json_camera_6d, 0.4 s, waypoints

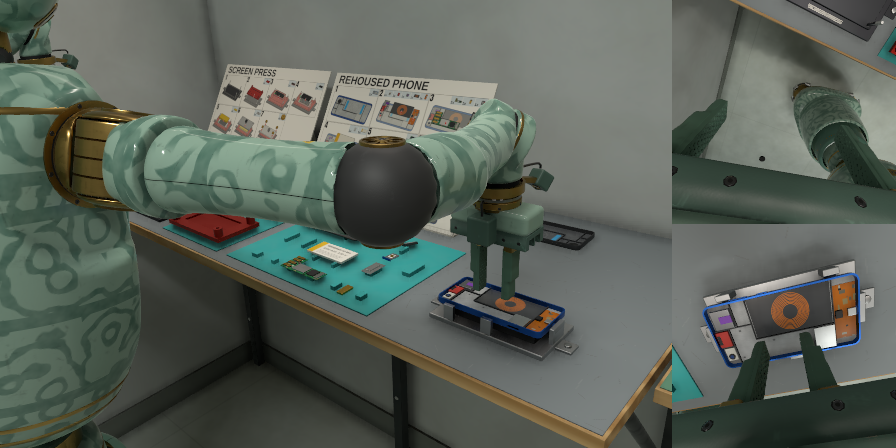R 216 83 807, 8 92 38, 71 22 -67, 32. L -581 -188 1218, 7 92 38, 82 17 -55, 110. Base. Camera 463, -7 -92 -38
{"right": {"position": [0.216, 0.083, 0.807], "rotation": [0.696, -0.325, 0.640, 0.714, 0.217, -0.666], "gripper": 0.032}, "left": {"position": [-0.581, -0.188, 1.218], "rotation": [0.567, -0.349, 0.746, 0.821, 0.166, -0.547], "gripper": 0.110}, "base": [0.000, 0.000, 0.000]}

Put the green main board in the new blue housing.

{"right": {"position": [0.110, 0.061, 0.880], "rotation": [0.697, -0.320, 0.641, 0.714, 0.226, -0.663], "gripper": 0.057}, "left": {"position": [-0.581, -0.188, 1.217], "rotation": [0.567, -0.350, 0.746, 0.821, 0.165, -0.547], "gripper": 0.110}, "base": [0.000, 0.000, 0.000]}
